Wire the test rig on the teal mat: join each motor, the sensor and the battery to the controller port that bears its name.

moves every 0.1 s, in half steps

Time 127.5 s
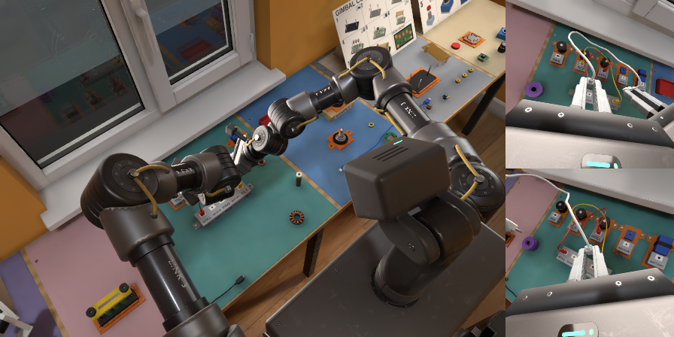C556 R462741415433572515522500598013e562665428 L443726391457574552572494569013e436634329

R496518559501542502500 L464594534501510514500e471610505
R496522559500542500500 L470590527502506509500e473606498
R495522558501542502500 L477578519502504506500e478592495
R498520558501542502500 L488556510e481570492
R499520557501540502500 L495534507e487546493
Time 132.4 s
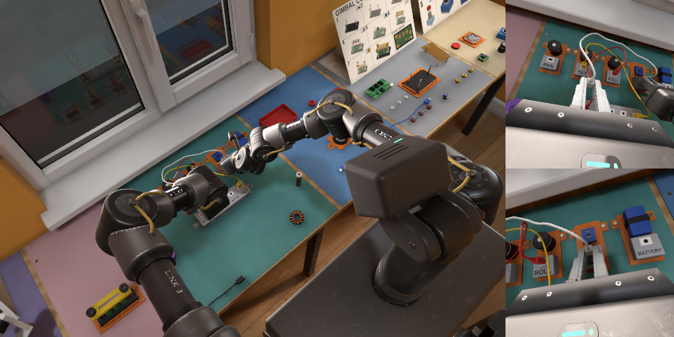C556 R459772444455570554577500564013e545688416 L435750399454569555577500564013e430660329

hold
hold
R500500497500500500510
R500500497500500500509
hold
hold
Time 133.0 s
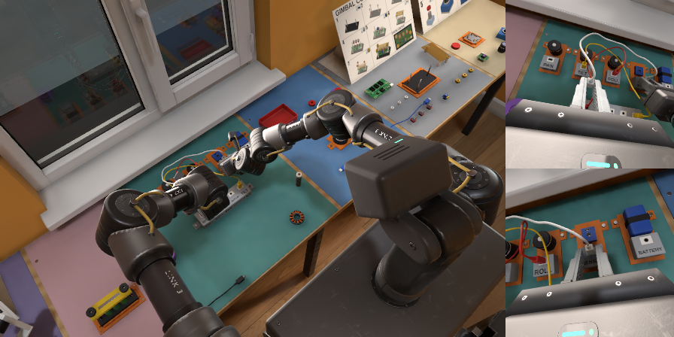C556 R459772443455570555577500564022e545688416 L435750399454569555577500564013e430660329

R503496500
R506488495
R514472486497500500500
R528454477496502501500
R541436475493506501500
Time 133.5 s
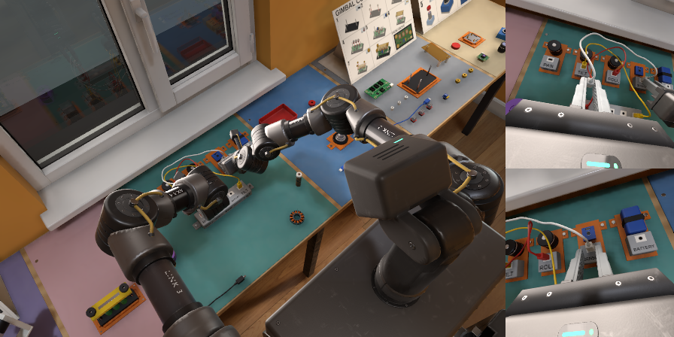C556 R461769442455571554577501564022e548685419 L435750399454569555577500564013e430660329

R556424478486510501500
R566416483478514502508
R575414491473518501500e559446532
R582420493470522501500
R590432494470524501500
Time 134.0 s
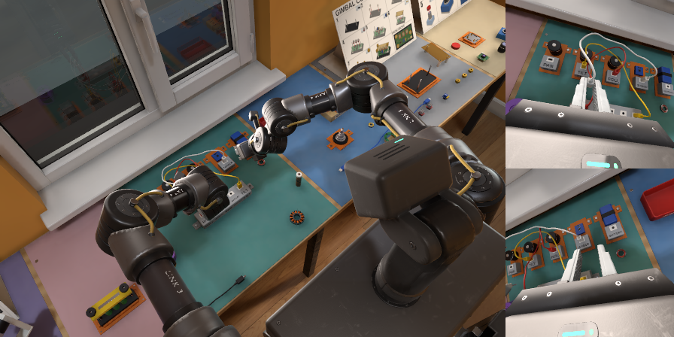C556 R478748437459579546584513552030e563674427 L435750399454569555577500564013e430660329

R599454492467524501500 L508500501
R609472492466524502500 L524500501
R618488490466524502500 L542506502
R622496489466524502500 L558514499
R624500488466524502500 L564528500
